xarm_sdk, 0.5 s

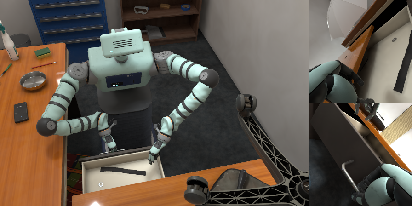R 411 -110 18, 14 4 -99, 96 26 14, 0, tips 13 36 103, 17 43 106, 3 37 103. L 558 78 106, 22 -13 -97, -66 71 -25, 18, tips 13 -18 104, 13 -61 105, 5 -37 62. Camera 1269 -74 1256, -68 15 -71, 21 98 0
right.set_servo_cartesian([411.0, -110.5, 17.6, 171.8, -0.2, 105.0])
right.set_gripper_position(0)
right.move_thumb(13.0, 36.1, 103.4)
right.move_index(16.8, 43.0, 105.7)
right.move_middle(3.4, 36.8, 102.6)
left.set_servo_cartesian([558.2, 78.1, 105.8, -165.4, 4.1, -136.0])
left.set_gripper_position(191)
left.move_thumb(12.8, -18.0, 104.4)
left.move_index(13.0, -60.9, 105.4)
left.move_middle(5.5, -36.7, 62.5)

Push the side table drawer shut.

right.set_servo_cartesian([411.1, -110.6, 19.1, 171.8, -0.2, 105.1])
right.set_gripper_position(3)
right.move_thumb(12.6, 50.9, 96.8)
right.move_index(16.6, 32.3, 101.4)
right.move_middle(3.5, 36.3, 102.3)
left.set_servo_cartesian([558.5, 129.9, 182.3, -160.1, -0.1, -129.8])
left.set_gripper_position(194)
left.move_thumb(13.0, -17.6, 104.5)
left.move_index(13.0, -61.0, 105.4)
left.move_middle(5.4, -36.6, 62.0)
